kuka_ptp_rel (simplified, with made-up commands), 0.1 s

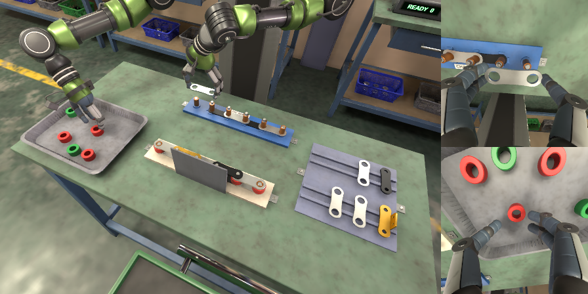R joints 40 7 77 39 -96 75, 433 -431 898, 0 0 -100, -42 -91 0, 44, tips 0 -31 146, 12 30 147, -12 30 146. L joints -55 -7 100 31 -70 125, 258 -120 938, 0 2 -100, -26 -97 -2, 87, tips 0 52 146, 12 -50 147, -12 -53 146. Torso joints 816. Base. Camera 884 43 1439, -62 -9 -78, -18 98 2

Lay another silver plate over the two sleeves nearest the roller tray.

R: PTP_REL {A1 0.01, A2 0.29, A3 -1.21, A4 -0.06, A5 0.71, A6 -0.58}
L: PTP_REL {A1 -0.17, A2 0.05, A3 -1.13, A4 -0.12, A5 0.89, A6 -1.03}
L: GRIP(71.7)
